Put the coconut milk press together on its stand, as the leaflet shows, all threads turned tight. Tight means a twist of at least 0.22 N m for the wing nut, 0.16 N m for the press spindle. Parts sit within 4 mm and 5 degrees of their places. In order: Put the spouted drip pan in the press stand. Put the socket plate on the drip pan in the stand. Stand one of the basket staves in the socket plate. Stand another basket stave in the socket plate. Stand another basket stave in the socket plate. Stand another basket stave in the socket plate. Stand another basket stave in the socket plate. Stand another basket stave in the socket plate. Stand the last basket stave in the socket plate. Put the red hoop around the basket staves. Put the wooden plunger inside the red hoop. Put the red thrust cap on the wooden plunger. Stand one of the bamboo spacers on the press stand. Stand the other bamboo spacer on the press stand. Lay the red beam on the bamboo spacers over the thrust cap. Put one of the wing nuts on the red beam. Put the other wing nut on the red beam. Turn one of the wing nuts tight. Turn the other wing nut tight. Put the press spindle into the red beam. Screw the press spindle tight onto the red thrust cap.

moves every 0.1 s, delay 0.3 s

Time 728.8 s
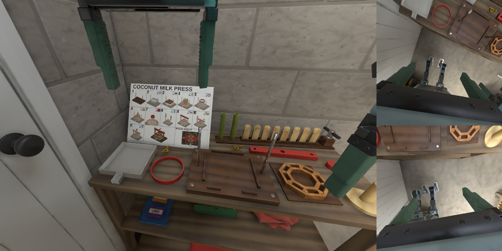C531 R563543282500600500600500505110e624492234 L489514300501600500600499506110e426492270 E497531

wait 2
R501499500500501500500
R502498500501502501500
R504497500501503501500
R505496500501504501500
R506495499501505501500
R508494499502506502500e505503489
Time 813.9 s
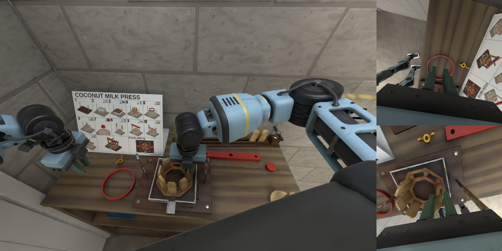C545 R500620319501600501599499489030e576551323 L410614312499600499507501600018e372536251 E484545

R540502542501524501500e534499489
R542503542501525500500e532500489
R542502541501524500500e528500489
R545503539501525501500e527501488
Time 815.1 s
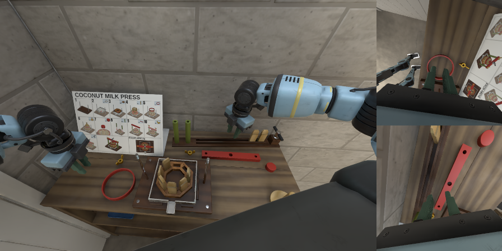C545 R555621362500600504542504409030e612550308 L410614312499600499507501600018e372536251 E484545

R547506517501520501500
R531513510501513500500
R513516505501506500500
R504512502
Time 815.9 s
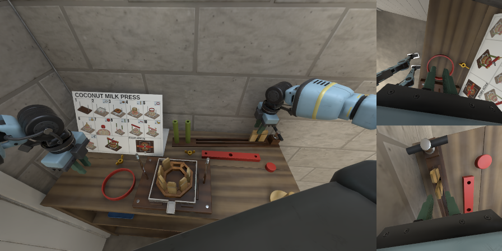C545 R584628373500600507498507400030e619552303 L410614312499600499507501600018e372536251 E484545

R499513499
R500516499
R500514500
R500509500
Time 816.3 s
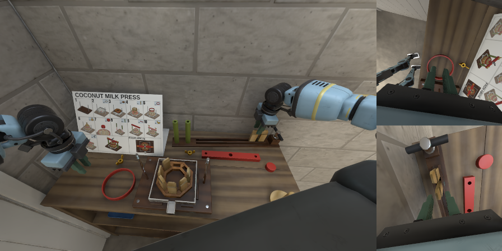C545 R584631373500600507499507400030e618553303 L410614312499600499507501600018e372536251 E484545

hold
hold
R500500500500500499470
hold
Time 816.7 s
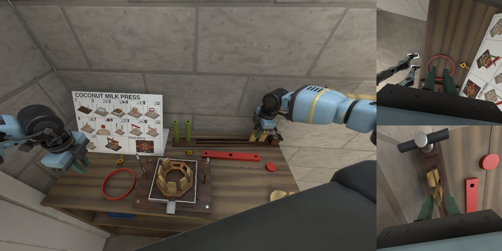C545 R584635373500600507499507400030e617555303 L410614312499600499507501600018e372536251 E484545

hold
hold
hold
hold
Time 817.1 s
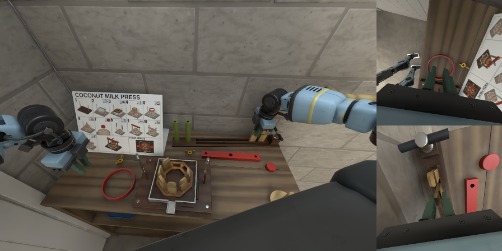C545 R584635373501600507499507400007e617555304 L410614312499600499507501600018e372536251 E484545

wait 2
R500493500
R499485499500499501500
R494481497500495500500
R486482495500488500500
R470486489500474500500e499492502
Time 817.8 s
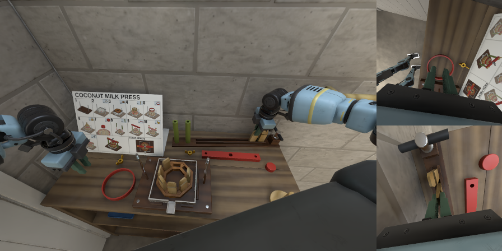C545 R584633373501600507499507400007e618554303 L410614312499600499507501600018e372536251 E484545

R456491482500462499500e495493505
R448493478501455499500e492497507
R446494478501452500500e489498510
R445495477500451499500e484499513
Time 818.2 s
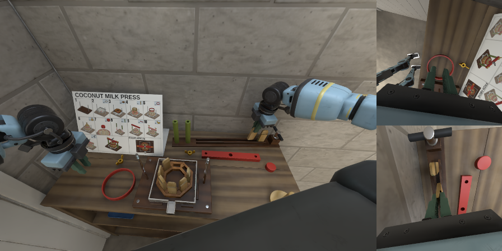C545 R575626369499600507527507404007e618550304 L410614312499600499507501600018e372536251 E484545

R445495477500451499500e481499515
R446493478501452499500e477498516
R446496476500452499500e473499518
R446493478501452499500e470498518
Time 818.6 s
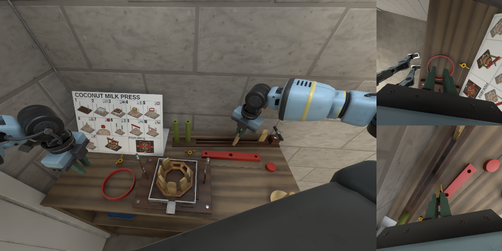C545 R551623359496600507584507447007e611550309 L410614312499600499507501600018e372536251 E484545

R447495477500451498500e465499519
R446494478501451498500e460497519
R447495477501451498500e457497517
R447494477501451497500e453497515
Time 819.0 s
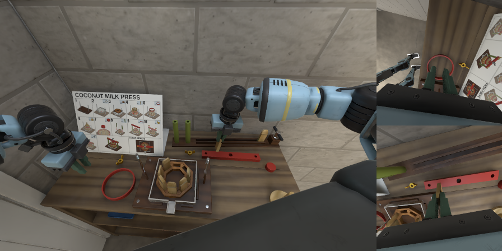C545 R527621349494600504598505517007e598549317 L410615312499600499507501600018e372536251 E484545

R448494478500452497500e450497512
R449496479500454498500e450498509
R453498481501457498500
R467506486501469498500
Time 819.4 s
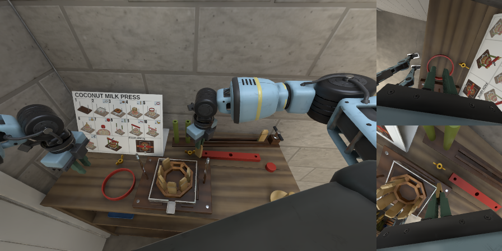C545 R504618339497600501561501579007e577548323 L410614312499600499507501600018e372536251 E484545

R483512493500484499500
R494510498500494500500
R499503500500498501500
R500500500
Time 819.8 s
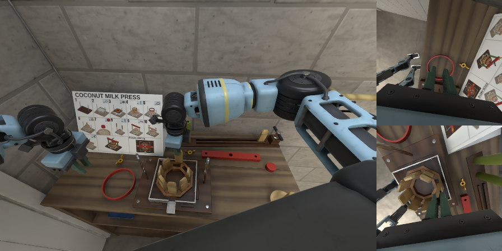C545 R487619331501600500511500599007e562549325 L410615312499600499507501600018e372536251 E484545

hold
hold
R501502500
R501504500
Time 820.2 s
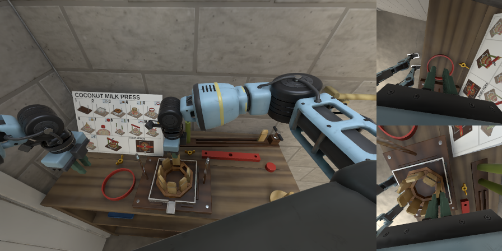C545 R486621331500600500508500600007e562550325 L410614312499600499507501600018e372536251 E484545

R500505499
R500505499
R500505500
R500505500
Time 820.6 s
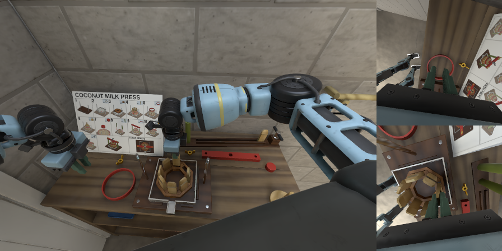C545 R486622331500600500508500600007e562551325 L410614312499600499507501600018e372536251 E484545

R500505500
R501505500
R500505500
R500505500
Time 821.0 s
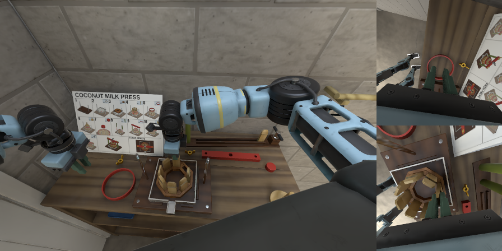C545 R486624331500600500508500600007e562552325 L410614312499600499507501600018e372536251 E484545

R500505500
R500505500
hold
hold
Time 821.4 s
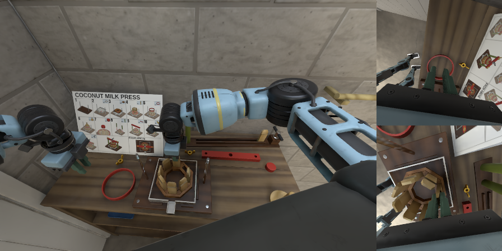C545 R486626331500600500508500600007e561553324 L410614312499600499507501600018e372536251 E484545

hold
R500500500500500500515
hold
hold
hold
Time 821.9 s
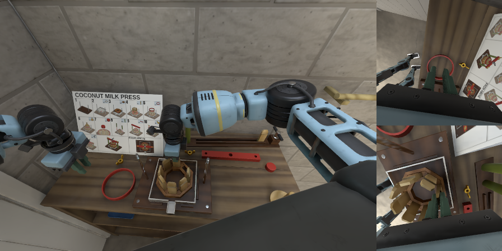C545 R486627331500600500508500600007e561554324 L410614312499600499507501600018e372536251 E484545

R500497500
R500490500
R502484501
R505482502e506487501
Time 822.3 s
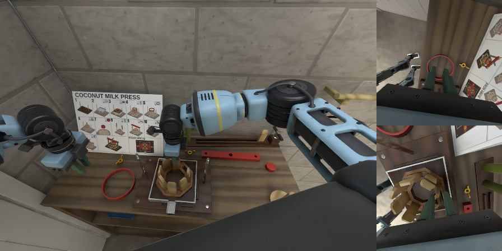C545 R486627331500600500508500600022e561554324 L410614312499600499507501600018e372536251 E484545

R516485506501500500508
R533492512
R547497517501499500500
R553500519
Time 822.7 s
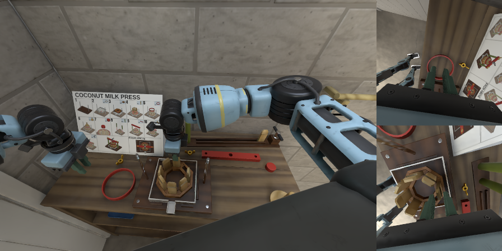C545 R489620332500600501508499600029e565549325 L410614312499600499507501600018e372536251 E484545

R554502520e546496490
R555502521501499499500e544495487
R555501521e543497484
R555501521501499500500e540498482
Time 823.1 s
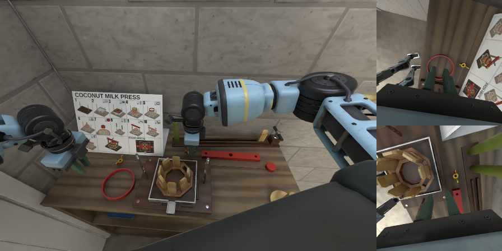C545 R508619339500600502507498600030e585548322 L410614312499600499507501600018e371536251 E484545

R556503521501499500500e538500481
R555502521501499500500e534500481
R555502521501499499500e530500481
R554501521e527500481
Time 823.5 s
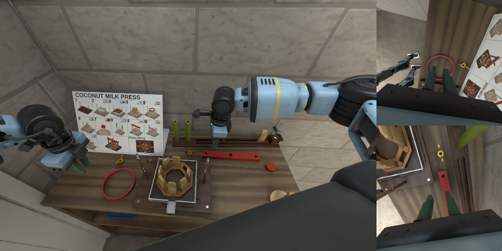C545 R532620349500600503505497600030e603547314 L410615312499600499507501600018e372536251 E484545

R555502522501499500500e523500482
R556503522501499500500
R555501521502499500500
R555502521
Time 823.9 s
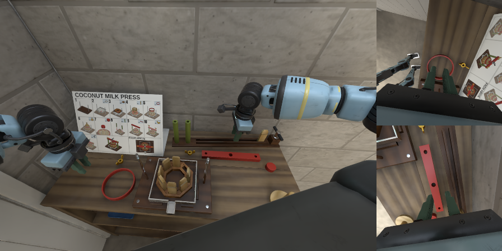C545 R560621359500600504504496600030e615547306 L410614312499600499507501600018e372536251 E484545

R554502521501499499500
R551504519501499499500
R540509515e503501497
R521515508
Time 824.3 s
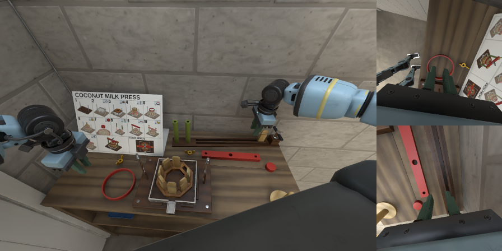C545 R581622367500600506503494600030e622548300 L410615312499600499507501600018e372536251 E484545

R507514504501499499500
R501507501
R500502500
hold
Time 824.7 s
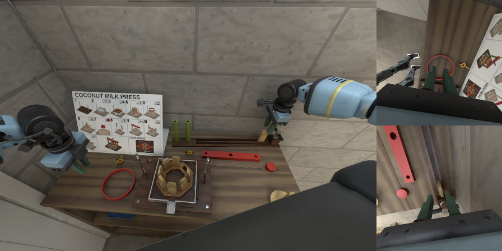C545 R595627372500600506501494600030e622549299 L410614312499600499507501600018e372536251 E484545

hold
R499507500
R498513500500500501500
R499516500
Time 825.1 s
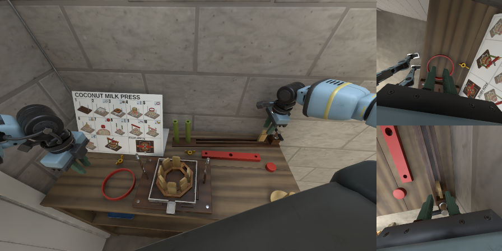C545 R595627372501600507501493600030e622550300 L410614312499600499507501600018e372536251 E484545

R500514501
R500509500
hold
hold
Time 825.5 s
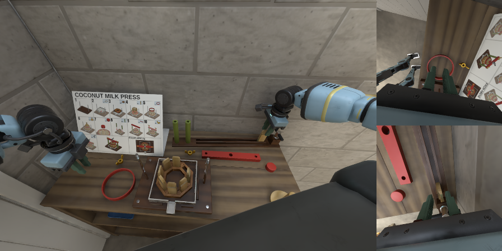C545 R595633372500600507501493600030e621552301 L410614312499600499507501600018e372536251 E484545

R500500500500500500470
hold
hold
hold
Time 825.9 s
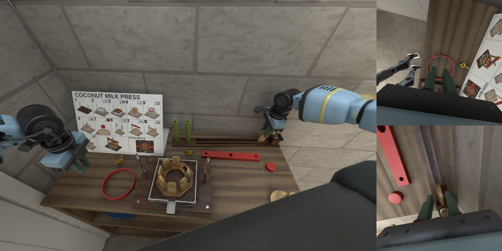C545 R595634373500600507501493600026e621552301 L410614312499600499507501600018e372536251 E484545

hold
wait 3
R500493500 L501497498500502500500
R499486500500499500500 L503496495500504500508
R495481497500496500500 L507511491500507500500
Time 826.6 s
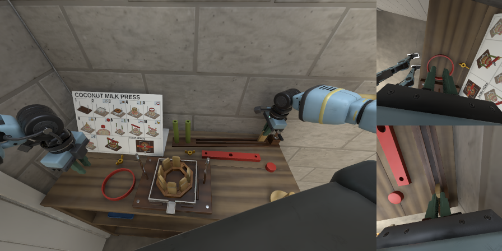C545 R595634373500600507501493600007e621552301 L410614312499600499507501600018e372536251 E484545

R487481493500492499500 L510531487500511500500
R471486487500482499500 L512545483500514499500
R456491481500471499500e499493501 L512548483500515499500e502520505
R448494476500466499500e496494505 L511548484500514500500e504519507
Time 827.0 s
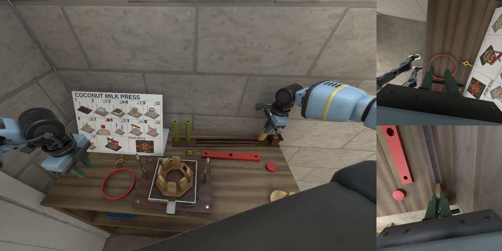C545 R592627371500600507495493600007e622550299 L413620308498600499518501598026e371538251 E484545

R445494474500465500500e492496507 L510544486500512500500e505520507
R445495473499464499500e489498511 L506535491500507500500e504518505
R444494474500463499500e485498514 L502524497e503512504
R444496474500463499500e481499517 L500513499
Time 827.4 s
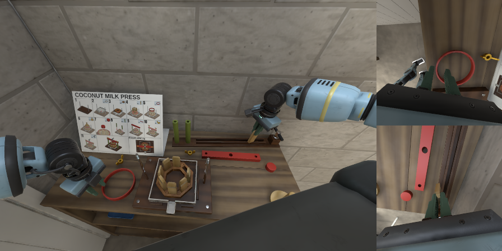C545 R568624360498600507444493582007e621548301 L418642301499600499539501592026e373548254 E484545

R445494475499464499500e478497518 L500503500
R446494475499464499500e473497520
R446495474499465499500e469498521
R446495474499465498500e465498521
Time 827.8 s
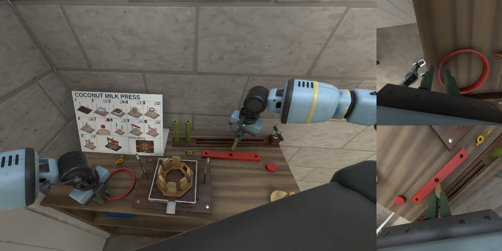C545 R547621350497600505411495546007e613547308 L419647301499600500540501592026e374551255 E484545

R446495475499464498500e460497521
R446494475500464499500e457497519
R446495475500464499500e454498517
R448495477499465498500e452498515
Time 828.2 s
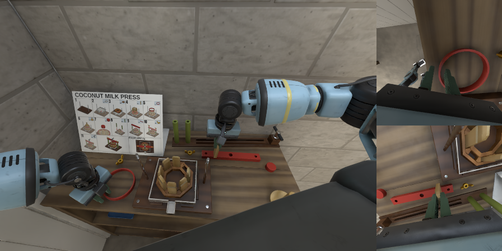C545 R523619339498600502400498493007e597546317 L419647301499600500539501592026e374551255 E484545

R453498478499469498500e453499511
R467506484500478499500
R483511493500488500500
R495511497
